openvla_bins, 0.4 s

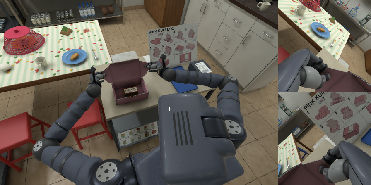R 48 -178 957, -85 -6 53, 47 -56 69, 0, tips 15 40 123, 20 53 124, 4 52 125, -13 52 122, -27 52 109. L -220 -116 903, 49 -36 79, 87 25 -42, 0, tips 15 -41 124, 21 -53 125, 3 -52 126, -12 -52 122, -27 -49 109. Base. Camera 1596, 3 -60 -80

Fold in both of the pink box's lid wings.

124 135 119 131 160 153 0 128 128 128 128 128 128 128 128 128 128 128 128 128 128 128 138 132 121 126 95 104 0 128 128 128 128 128 128 128 128 128 128 128 128 128 128 128 128 128 128
